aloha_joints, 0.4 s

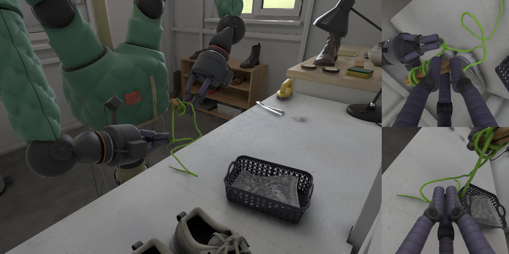R joints 32 33 53 55 45 77 -38, 490 -177 149, 3 96 -29, 35 26 90, 4. L joints -10 35 27 93 53 32 -38, 497 -97 202, 0 -71 -71, 0 71 -71, 14. Torso joints 284. Camera 877 -496 440, -60 65 -47, 74 67 -2
[-0.167, 0.616, 0.465, 1.628, 0.921, 0.551, -0.663, 0.14, 0.566, 0.582, 0.933, 0.965, 0.783, 1.342, -0.659, 0.04, 0.284]

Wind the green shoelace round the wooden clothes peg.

[-0.166, 0.615, 0.466, 1.628, 0.922, 0.551, -0.664, 0.00, 0.566, 0.582, 0.934, 0.965, 0.783, 1.342, -0.659, 0.00, 0.284]
